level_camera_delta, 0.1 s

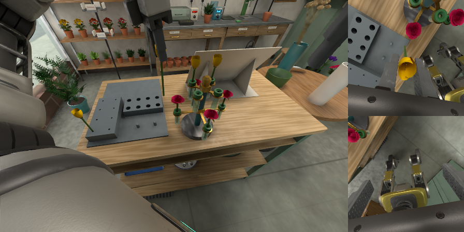R 227 62 122, 0 100 0, 87 0 -50, 110. L -36 133 340, 15 99 8, 45 1 -89, 24. Base. Head 30 48. Camera 484, 0 74 67, 100 0 0

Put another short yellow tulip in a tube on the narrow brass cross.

R500500500500500500500 L550476493499517500499 B500500500
